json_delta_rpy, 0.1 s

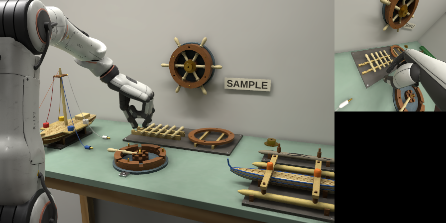R 656 59 76, 10 5 -99, 52 -85 1, 0, tips 30 57 176, 30 92 178, 8 51 103, -13 47 96, -28 48 88. Base. Camera -350 -477 436, 89 38 -27, 38 -92 -3

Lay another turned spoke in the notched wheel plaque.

{"arm": {"position": {"x": 14.2, "y": 4.6, "z": -0.3}, "rotation": {"roll": -0.4, "pitch": -0.1, "yaw": -5.6}}}
